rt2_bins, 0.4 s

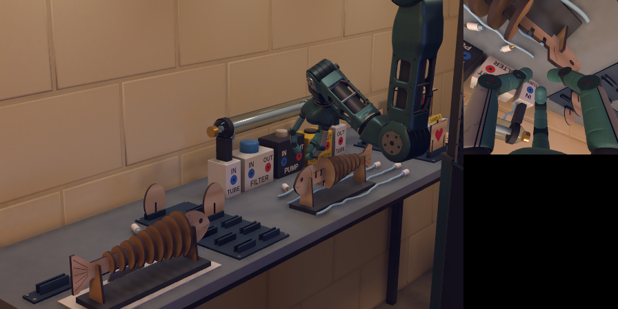R 208 -321 156, 23 -25 -94, 72 70 -1, 24, tips 0 -22 154, 17 10 152, -16 9 153. Base. Camera 781 1484 711, -20 -94 -29, -98 20 0

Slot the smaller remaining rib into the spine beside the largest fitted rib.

0 186 144 127 128 128 184 216 128 128 128 128 128 128 128 128 128 128 128 128
